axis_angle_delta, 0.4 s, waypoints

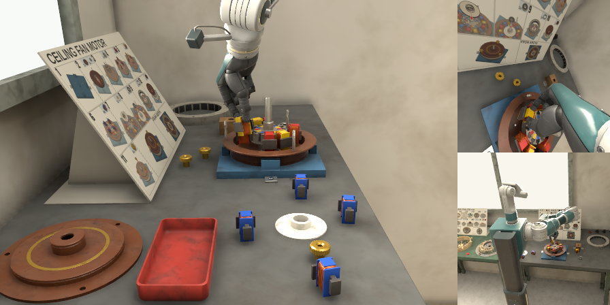R 514 -152 105, -25 8 -96, 49 -85 -20, 4, tips 14 33 124, 17 59 125, 7 45 62, -10 42 57, -21 41 52. Base. Camera 488 688 332, 6 -94 -34, -100 -5 -4

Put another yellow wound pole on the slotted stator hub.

position: 0.0 0.1 -0.4; rotation: 0.24 -0.48 -0.84 0.2; gripper: 0.0; thumb: 0.6 2.8 -1.2; index: 0.4 -2.7 -1.3; middle: 0.0 0.0 0.0; ring: 0.0 0.1 -0.1; little: 0.0 0.1 -0.1
base: 0.0 0.0 0.0
